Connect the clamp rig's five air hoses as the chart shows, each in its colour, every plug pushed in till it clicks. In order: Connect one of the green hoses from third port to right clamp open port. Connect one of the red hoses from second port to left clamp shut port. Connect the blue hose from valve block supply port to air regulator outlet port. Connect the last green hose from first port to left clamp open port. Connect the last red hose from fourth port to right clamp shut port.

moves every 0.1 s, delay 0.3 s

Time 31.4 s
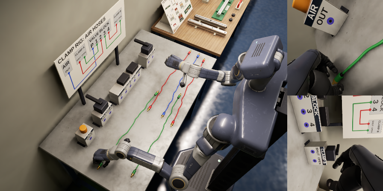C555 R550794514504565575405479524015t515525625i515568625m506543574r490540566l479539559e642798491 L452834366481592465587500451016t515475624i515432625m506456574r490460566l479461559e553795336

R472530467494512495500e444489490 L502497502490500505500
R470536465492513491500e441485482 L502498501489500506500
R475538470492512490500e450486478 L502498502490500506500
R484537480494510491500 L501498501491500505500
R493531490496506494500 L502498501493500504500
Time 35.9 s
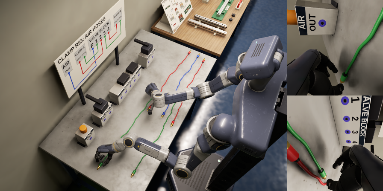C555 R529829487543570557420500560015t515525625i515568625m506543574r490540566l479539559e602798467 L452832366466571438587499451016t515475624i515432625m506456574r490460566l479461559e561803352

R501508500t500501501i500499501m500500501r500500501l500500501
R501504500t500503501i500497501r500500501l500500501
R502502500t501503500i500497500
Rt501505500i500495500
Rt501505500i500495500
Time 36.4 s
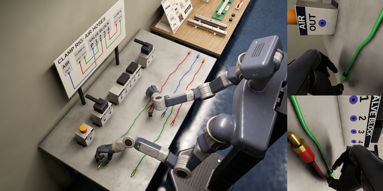C555 R529835486542571557420499560007t514531624i516563625m506544573r490540565l478539559e603799466 L452832366466571438587499451016t515475624i515432625m506456574r490460566l479461559e561803352

Rt502505500i500497500
Rt503505499i501495499
Rt503510497i502490497m500500497r500500497l501500498
R501497501t503511497i502489497
R501494502m500500497r500500497l501500497
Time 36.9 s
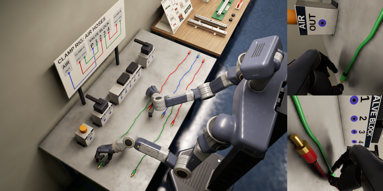C555 R529836486542571557420499560003t513534625i515560626m506544574r490540566l478539560e603799466 L452832366466571438587499451016t515475624i515432625m506456574r490460566l479461559e561803352

R497494504m500500497r500500497l501500497
R494497506m500500497r500500497
R493501506m500500497r500500497l500500498
R495504505m500500497r500500497l500500498
R498504503
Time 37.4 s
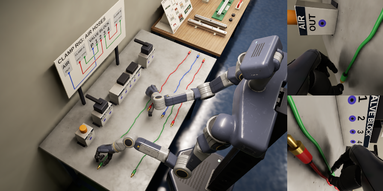C555 R529834487542571557420500560001t514535625i516559626m506544570r490540563l479539556e603798467 L452832367466571438587499451016t515475624i515432625m506456574r490460566l479461559e561803352

R500502501m500500497r500501497l500501498
R501501500
Rm500500497l500501498
hold
Rt503511497m500501498r500501499l500501499
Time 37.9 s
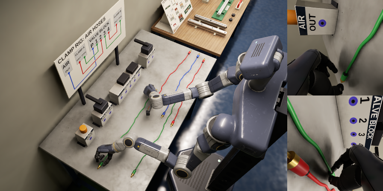C555 R526836489542571557420500560002t513535625i516558626m506544566r490540558l479539553e601797467 L452832366466571438587499451016t515475624i515432625m506456574r490460566l479461559e561803352

Rt503508498i501492498 L501500500i500499500
Rt501503499i500497499m500500501 L501504500500500501500t501495499i500504499m500500499
R502501501t500499500i500501500r500499501l500499501 L501508500t501498500i500502500m500501500
R502502501t500498500i500502500 L501509500500500501500t500496500i500503500
R502502501t501497500i500503500 L501508500t500500501i500500501m500500501
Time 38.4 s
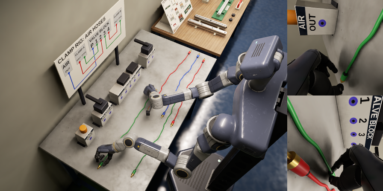C555 R526836488542571557420499560002t513535625i516559626m506545563r490541556l478541551e601797467 L452832366466571438587499451016t515475624i515432625m506456574r490460566l479461559e561803352

R502502500t501496500i500504500 L501505500t500497501i500503501
Rt502495500i499506500m500500503r500500502l501499503 L501503500t500497500i500504500
R501502500t502498500i499506500m500500504r500501505 Lt500495500i500506500
Ri499506500r500500505 Lt501494500i501507500
Rm500498505r500499503l500501504 Li501507500
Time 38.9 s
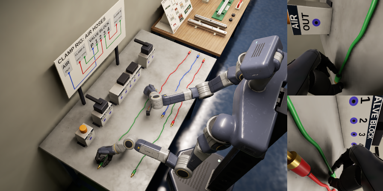C555 R526836489542571557420499560007t513531625i516561626m506544564r490540557l478540552e601797467 L452836366465571438587500451011t515471624i515435626m506457574r490460566l479461559e562804352

Rt501507500i500497500m500499507r500500504l500500505 Lt500495500i501508499
Lt500496499i501507498
Rt502507500i501495500 Lt501489496i502514495m500500497r500499498l500500499
R502502501t501506500i501494500 Lt502483493i503520492r500500497l501500497
Rt501506500i501493500 Lt503481493i504521492m500500497
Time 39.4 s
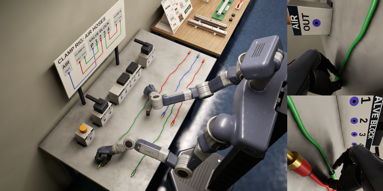C555 R526836488542571557420499560010t514529625i515565625m507543571r491540563l479539558e601797467 L451836366465570438587501451004t515466625i515439627m506456575r490460566l479461559e562804352

Rt501502499i501496499 Lt502481493m500500497r500500497l501499497
Rt502508497i502491497m500500499l500500499 Lm500500497r500500497
Rt502515494i503484494m500500497r499500497l501500497 Lm500500497r500500497l500500498
Rt503520492i504479492 Lm500500497r500500497l500500498
Rt502518493m500500497r500500497l501501497
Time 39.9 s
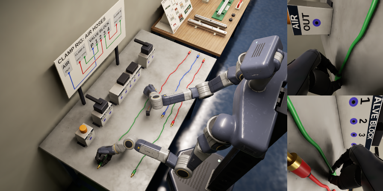C555 R525836488542571557420499560002t514536625i515563627m507543574r491540566l479539560e600797467 L451836366465570438587501451001t515465624i516441626m507456571r490460562l479460556e562804352

Rm500500497r500500497l501500497 Lt503482494m500500497r500499497l500499498
Rm500500497l500500498
Rm500500497r500500497l500500498 Lm500500497l500499498
R502501500 L503502500r499499499
R502500500m500500497r500501497l500501498 L503501500
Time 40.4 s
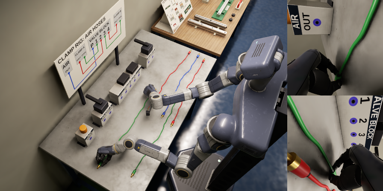C555 R526836489542571557420499560000t515538624i516562626m507544570r490540562l479540556e601797467 L451836366465570438587501451001t515465624i517441626m507456566r491460558l479460553e562804352

R502496500 L502497501m500499499r499498499
R502491499t502517494m500500497r500501498l500501498 L502491500
R502479500t502512496i501485495m500500497r500501498 L502479500t503484495i501518493
R502471500t501507498i500490497m500501498l500501499 L502471500t503490497i500512496
R502480501r499501499l500501499 L501479500t502492498i500510497
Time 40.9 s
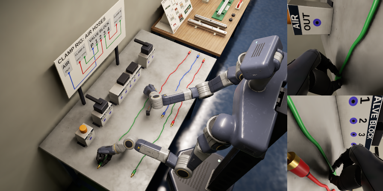C555 R526836489542571557420499560000t515538624i517562626m507544566r490541558l478540553e601797467 L452836366465570438587500451001t515465624i518441626m507456563r490458556l478459551e562804352

Rm500501499r499501499 Lt501491497
L501499500
R501500500
hold
hold
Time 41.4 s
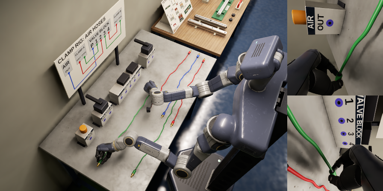C555 R526827489542571557420499560002t515536624i516561626m507545563r490542556l478542551e600797468 L452826366465571438587500451003t517466625i516441626m507455563r490457556l478458551e561803352

R499494502500497500500 L497489503500503500500
R496489504500492500500 L493479509500507500500
R495484507499488500500 L495473522500512500500t500490497i502511496
R495481511499485500500 L503473536500516500500i502510497
R498480518499482500500 L516482547500518499500t499491497
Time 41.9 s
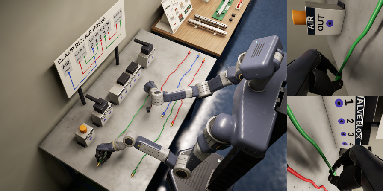C555 R525826489541571558419500558002t515536624i516561626m507545563r490542556l478542551e600797468 L451825367464571439586500449003t517466624i516441626m507455563r490457556l478458551e560803351

R503484525499480499500t501510497i502489497r500501500 L527492554500520499500
R508489529499480500500t501511496i502487496 L533498557501521499500e509504502
R512494531499480500500t501513496i502485495 L534499557501521499500t501490497i501511496e507503502
R515497531500480500500t502515495i503484494 L533500556500520499500t501488496i501513495e504501504
R515499531500479500500t502517494i503482493 L532501556500520499500t501490497i501511496e500500504
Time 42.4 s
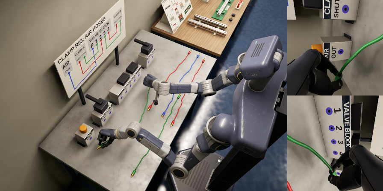C555 R522816497523571566405501531002t515536624i516561626m507545563r490543556l478542551e609800473 L455815388448571452567499426003t515466624i516441626m507455563r490457556l478458551e558802352

R515501531499479500500t502519493i503481493 L532500556501521499500
R516501531499480500500 L532500555501521499500t501489497
R516500531500480500500t503519493 L531500555501521499500
R515500531500479500500 L531500555501521499500
R515500532499479500500 L532500556500521499500
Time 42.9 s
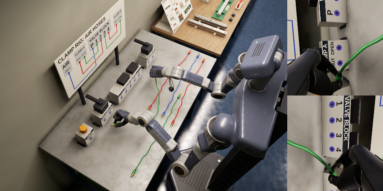C555 R529815515496573568400502492001t514536624i516560625m507545563r490543556l478542551e627805473 L472815421435572477533499405003t515466624i516441626m507455563r490457556l478458551e560803354

R515500532499479500500 L531499556500520499500t501487496i502512496
R515500531499479500500 L531500555501520499500t501485495i502514495e474486515
R514500531499479500500 L531500555501521499500t502484495i503516495
R513501531499479499500 L530500554501521499500t502482494i503518494
R511503531499480499500 L530500555501521499500t502480493i503520492
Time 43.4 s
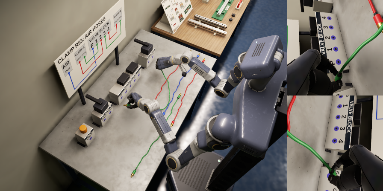C555 R536816532470573561411501455001t515537624i516561626m507545563r490543556l478542551e634804478 L489815453432573503493498400003t515466624i516441626m507455563r490457556l478458551e551799360

R506508531499480500500 L527503556501521499500i503520492
R501512529499480500500t502516494i502484494 L522507555501520499500
R494514523500484500500t502510497i502489497 L507514544501512499500t502481493
R490516516500490500500t501508497i501491497 L493520531501504499500
R490515508t501510497i501490497 L488519517
